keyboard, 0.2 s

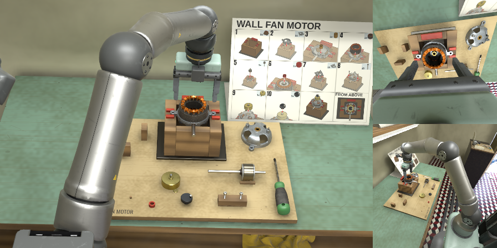R 66 1005 1274, -2 100 0, 100 2 -1, 90. Base. Camera 1191, 3 65 76, 100 -4 0

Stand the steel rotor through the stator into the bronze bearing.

> d10 r8 s8 e5 j2 x39
